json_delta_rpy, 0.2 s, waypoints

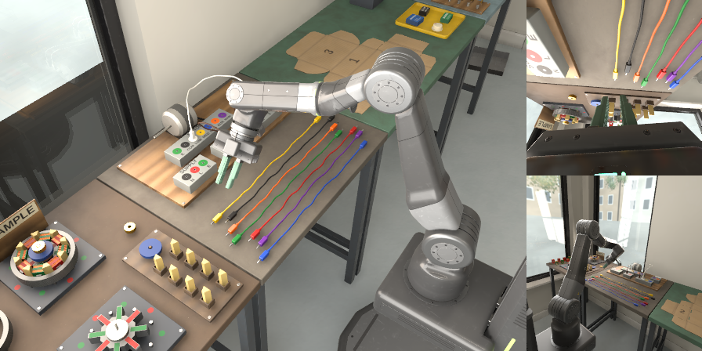R 587 203 926, 0 62 -78, -99 -13 -11, 19. Base. Camera -49 845 1839, 44 -55 -71, -80 -60 -3

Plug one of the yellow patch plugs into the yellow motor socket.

{"arm": {"position": {"x": -0.4, "y": -0.2, "z": -36.7}, "rotation": {"roll": 4.1, "pitch": 4.3, "yaw": -4.1}}, "base": {"forward": 0.3, "left": 0.1, "turn_left": 0.0}}
